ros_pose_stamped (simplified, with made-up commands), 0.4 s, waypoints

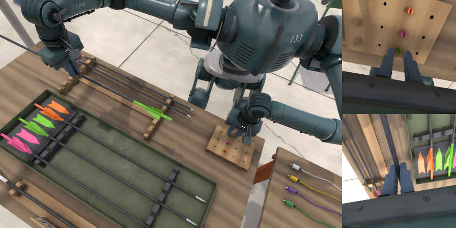R 292 -606 1018, 0 1 -100, 95 -30 -1, 7. L 316 -14 860, 0 -1 -100, -30 -95 0, 20. Base. Camera 664 -260 1517, -50 -1 -87, -17 98 9
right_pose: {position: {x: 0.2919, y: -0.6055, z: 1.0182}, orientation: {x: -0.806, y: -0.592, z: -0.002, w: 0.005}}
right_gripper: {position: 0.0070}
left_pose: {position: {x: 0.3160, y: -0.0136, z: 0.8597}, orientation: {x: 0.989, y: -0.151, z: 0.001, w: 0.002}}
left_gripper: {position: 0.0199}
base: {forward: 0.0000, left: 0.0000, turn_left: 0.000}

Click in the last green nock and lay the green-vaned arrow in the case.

right_pose: {position: {x: 0.2917, y: -0.6056, z: 1.0184}, orientation: {x: -0.807, y: -0.591, z: -0.001, w: 0.004}}
right_gripper: {position: 0.0000}
left_pose: {position: {x: 0.3164, y: -0.0137, z: 0.8418}, orientation: {x: 0.989, y: -0.150, z: 0.001, w: 0.002}}
base: {forward: 0.0001, left: 0.0001, turn_left: 0.000}
